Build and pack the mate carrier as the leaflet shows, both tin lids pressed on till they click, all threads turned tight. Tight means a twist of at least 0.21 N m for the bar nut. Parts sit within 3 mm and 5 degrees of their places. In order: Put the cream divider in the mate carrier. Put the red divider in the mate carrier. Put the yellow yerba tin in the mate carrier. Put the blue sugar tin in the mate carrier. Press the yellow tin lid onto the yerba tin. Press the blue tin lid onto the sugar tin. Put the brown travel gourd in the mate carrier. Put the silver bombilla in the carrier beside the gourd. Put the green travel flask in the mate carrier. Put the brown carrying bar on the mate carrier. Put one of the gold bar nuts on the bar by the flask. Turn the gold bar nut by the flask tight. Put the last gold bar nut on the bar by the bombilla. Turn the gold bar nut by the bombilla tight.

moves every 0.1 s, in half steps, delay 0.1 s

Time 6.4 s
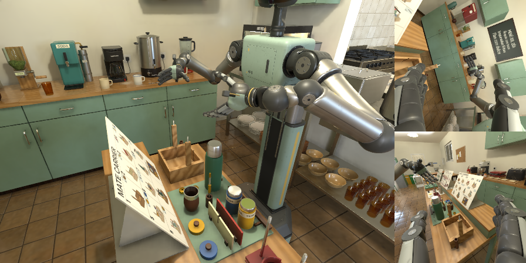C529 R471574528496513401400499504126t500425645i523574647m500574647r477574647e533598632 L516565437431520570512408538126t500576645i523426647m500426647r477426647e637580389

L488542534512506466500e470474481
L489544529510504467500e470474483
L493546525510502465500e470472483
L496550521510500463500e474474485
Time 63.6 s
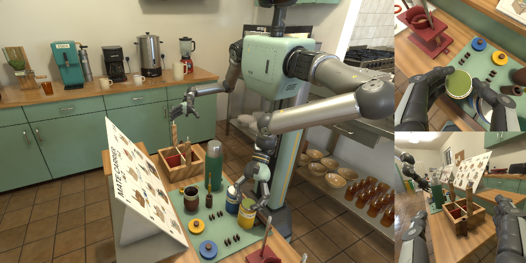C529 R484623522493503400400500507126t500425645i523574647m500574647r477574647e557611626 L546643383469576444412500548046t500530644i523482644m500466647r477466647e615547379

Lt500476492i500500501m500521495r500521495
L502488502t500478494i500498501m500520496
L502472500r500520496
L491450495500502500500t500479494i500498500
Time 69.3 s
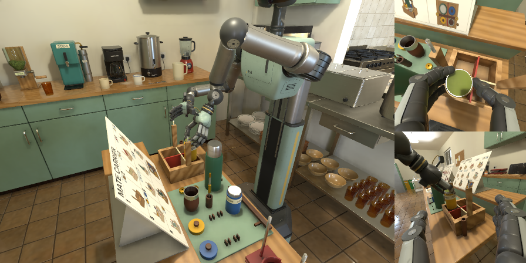C529 R484623522493503400400500507126t500425645i523574647m500574647r477574647e557611626 L494629464450575458439504579047t500531645i523481644m500467647r477467647e534514452

L502536500e487542495
L502544500e486556485
L504544500e489552487
L504538498
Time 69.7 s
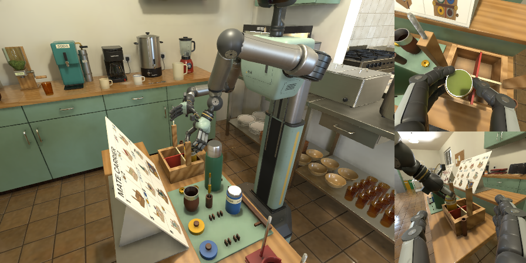C529 R484623522493503400400500507126t500425645i523574647m500574647r477574647e557611626 L494638464450575458439504579047t500531645i523481644m500467647r477467647e532524451

L504534500
L502524502
L502512500e497524492
Lt500481495
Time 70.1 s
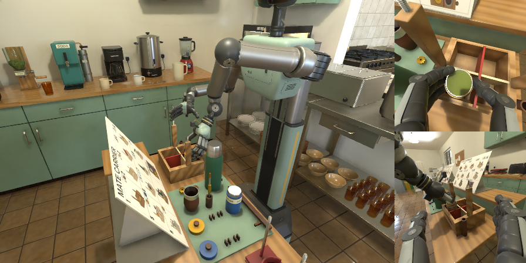C529 R484623522493503400400500507126t500425645i523574647m500574647r477574647e557611626 L493643464450575457439504579047t500531645i523481644m500467647r477467647e531530451

hold
L504500500
hold
Lt500485496m500514497r500513497
Lt500495499m500505499r500504499
Lt500501500m500499500r500499500
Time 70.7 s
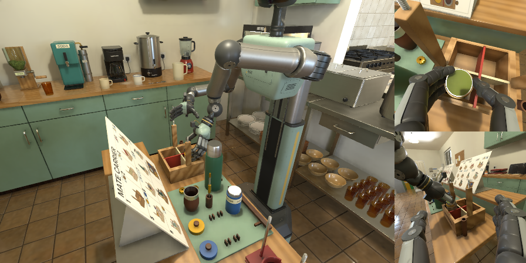C529 R484623522493503400400500507126t500425645i523574647m500574647r477574647e557611626 L494643464450575458439504579049t500532645i523481644m500466647r477466647e531530450

Li500499500
Lt500501500i500498500m500499500
Li500498500r500499500
Lt500503500i500496500m500498500r500497500
Lt500507500i500490501m500494500r500493500
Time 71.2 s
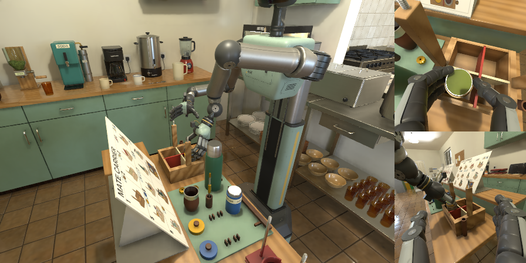C529 R484623522493503400400500507126t500425645i523574647m500574647r477574647e557611626 L494643464450575458439504579052t500534645i523479644m500464647r477464647e531530450

Lt500509500i500485502m500492500
Lt500506500i500486502m500495500r500497500
Lt500503500m500499500r500501500
Li500495501m500502500
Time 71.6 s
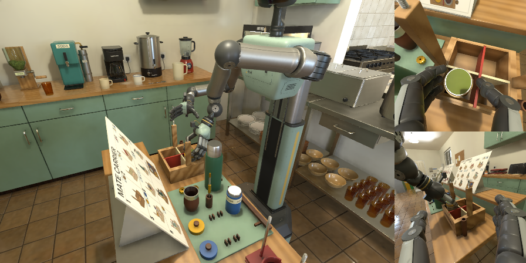C529 R484623522493503400400500507126t500425645i523574647m500574647r477574647e557611626 L494643464450575458439504579065t500541645i523463646m500458647r477459647e531530450

Lm500503500r500502500
Lm500503500
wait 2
L506498495t500496500i500504500m500503500r500503500
L507496493t500493500i500507500m500506500r500507500
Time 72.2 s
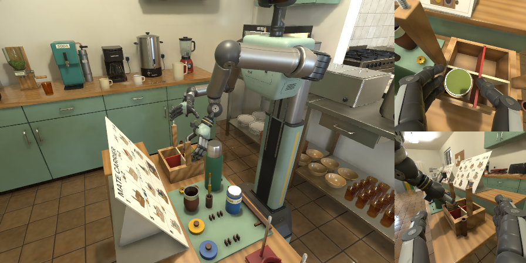C529 R484623522493503400400500507126t500425645i523574647m500574647r477574647e557611626 L494643464450575458439504579061t500540645i523462647m500461647r477461647e531530450

Lt500490500i500510500m500509500r500510500
L504498498t500490500i500505500m500511500r500510500
Lt500501500i500506500m500505500r500505500
Lt500494499i500503499m500503499r500503499
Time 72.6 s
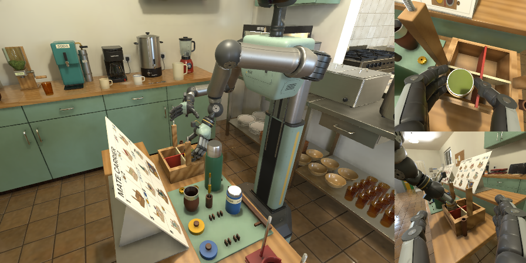C529 R484623522493503400400500507126t500425645i523574647m500574647r477574647e557611626 L494643463450575458439504579049t500535645i523469647m500468647r477469647e531530450

Lt500481495i500508498m500508498r500508498
Lt500469490i500513496m500514496r500513496
Lt500469489i500513497m500516496r500516496
Lm500520495r500519495
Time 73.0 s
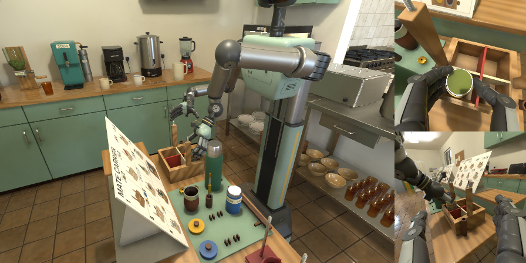C529 R484623522493503400400500507126t500425645i523574647m500574647r477574647e557611626 L494643463450575458439504579046t500530644i523482644m500466647r477468647e531530450

L504498498t500475491
L504496498t500477493i500501500m500520496r500519496
L502492500t500478493i500498500m500519496r500518496
L502490500t500480494i500497501r500517496
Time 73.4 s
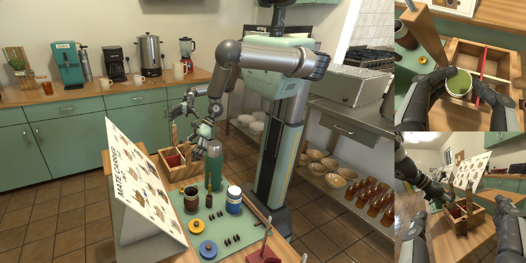C529 R484623522493503400400500507126t500425645i523574647m500574647r477574647e557611626 L494643463450575458439504579046t500530644i523485643m500466647r477467647e531529450

Lt500481495m500518497
Lr500516497
Lt500481495
Lt500481495i500499500m500517496
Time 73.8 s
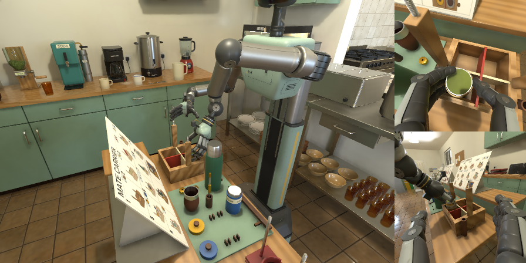C529 R484623522493503400400500507126t500425645i523574647m500574647r477574647e557611626 L494642463450575458439504579047t500531645i523483644m500467647r477468647e531529449

Lm500516496r500515497
Lt500482495
Li500499500r500514497
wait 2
L503498506
L503500510498500502500
L503500508
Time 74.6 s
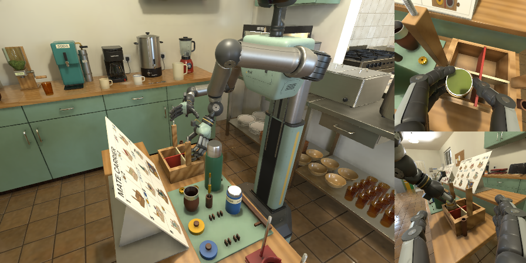C529 R484623522493503400400500507126t500425645i523574647m500574647r477574647e557611626 L494642464449575457439504579047t500531645i523482644m500467647r477468647e531530451

L502498504
L504500502
L504502500
L502502500
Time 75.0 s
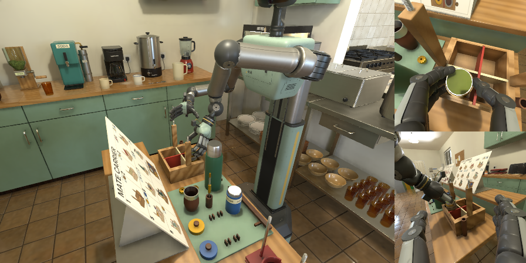C529 R484623522493503400400500507126t500425645i523574647m500574647r477574647e557611626 L495643465449575457439504579047t500531645i523482644m500467647r477468647e530530452

L502502500
L504502500
hold
hold
L502498500
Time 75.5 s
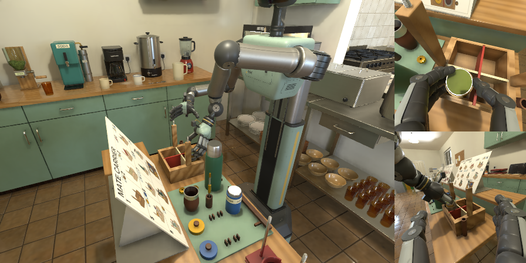C529 R484623522493503400400500507126t500425645i523574647m500574647r477574647e557611626 L494643465449575457439504579047t500531645i523482644m500467647r477468647e530531452

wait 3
Lt500484496m500514497r500513497
Lt500493499m500506499r500505499
Lt500501500m500499500r500499500
Li500499500
Li500498500m500499500r500499500
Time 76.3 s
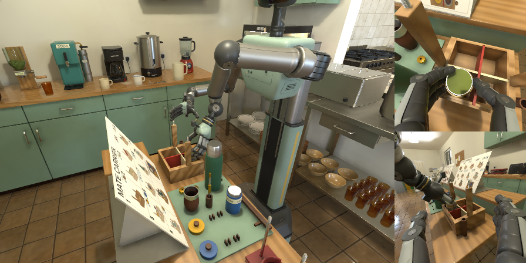C529 R484623522493503400400500507126t500425645i523574647m500574647r477574647e557611626 L494643465449575457439504579050t500533645i523482644m500465647r477467647e530531452

Lt500501500r500499500
Lt500502500i500497500m500498500r500498500
Lt500506500i500492501m500494500r500495500
Lt500509500i500485502m500493500r500494500
Lt500506500i500485502m500496500r500496500
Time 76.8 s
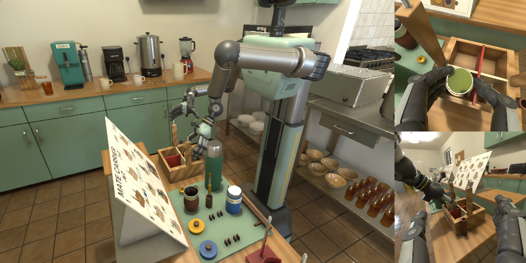C529 R484623522493503400400500507126t500425645i523574647m500574647r477574647e557611626 L494643465449575457439504579057t500536645i523476645m500461647r477463647e530531452

Lt500503500i500489501m500500499r500499500
hold
Li500497500m500502500
Lm500501500
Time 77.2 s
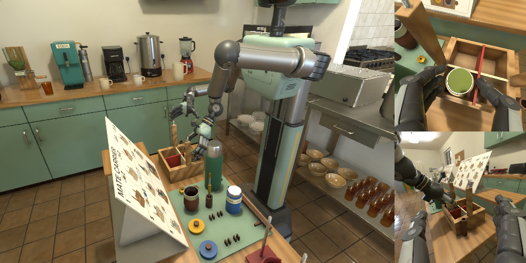C529 R484623522493503400400500507126t500425645i523574647m500574647r477574647e557611626 L494643465449575457439504579062t500541645i523462646m500461647r477461647e530531452

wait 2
L504500496t500497500i500503500m500503500r500503500
L504502496t500494500i500506500m500506500r500506500
L504502496t500490500i500509500m500509500r500509500
Lt500493500i500501500m500506500r500506500
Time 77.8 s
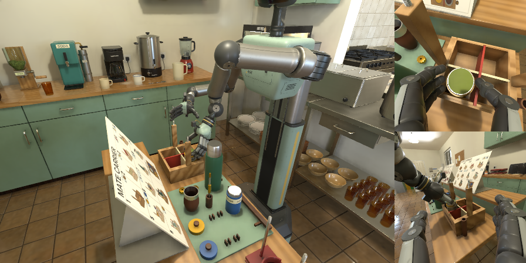C529 R484623522493503400400500507126t500425645i523574647m500574647r477574647e557611626 L494643464449575457439504579053t500536645i523467646m500466647r477466647e530531452

L504498498498500500500t500495499i500501500m500501500r500501499
Lr500500499
Lt500492498i500505499m500505499r500503499
Lt500491499m500507499r500505500
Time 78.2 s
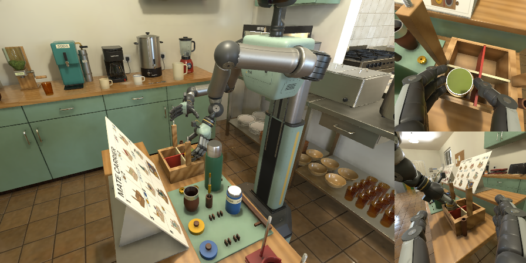C529 R484623522493503400400500507126t500425645i523574647m500574647r477574647e557611626 L494643464449574457439504579051t500535645i523468646m500466647r477467646e530531452

Lt500491499i500504500
Lt500490498i500503500m500508499r500505499
L502498500t500489498i500503500m500508499r500506499
L502496500t500488498i500503500m500509499
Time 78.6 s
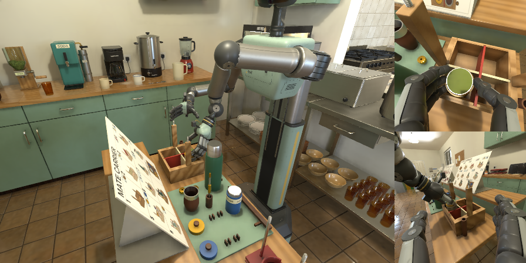C529 R484623522493503400400500507126t500425645i523574647m500574647r477574647e557611626 L494643464449574457439504579048t500533645i523473646m500467647r477469646e530531452

L502492500t500487497m500509498r500507499
L502492500t500487497i500503500m500511498r500508499
L502494500t500486497m500512498r500509499
Lt500485496i500503499r500510498
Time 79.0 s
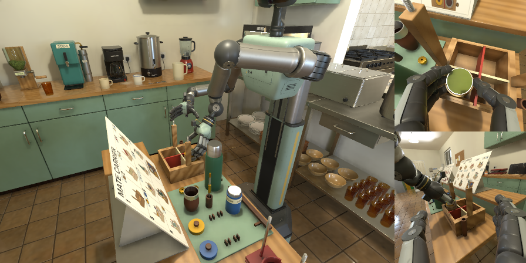C529 R484623522493503400400500507126t500425645i523574647m500574647r477574647e557611626 L494642464449574457439505579047t500532645i523476646m500467647r477469647e530530452

hold
Lt500483496i500502499m500514497r500511498
Li500502500
Lt500482496i500502500m500515497r500512498
Lt500481495
Li500502499m500516496r500513497
Lt500480494r500514497
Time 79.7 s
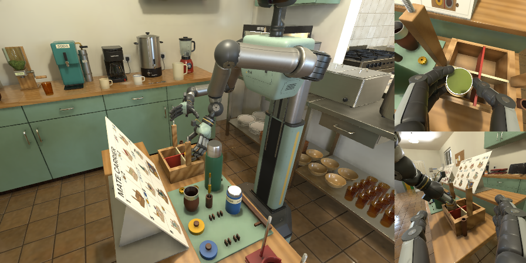C529 R484623522493503400400500507126t500425645i523574647m500574647r477574647e557611626 L494642464449574457439505579047t500531645i523480644m500467647r477469647e530530452

Lt500479494m500517496
Lt500480494
L504498500496500502500
L506498501490500503500
L506498503488500503500
L506498503490500503500
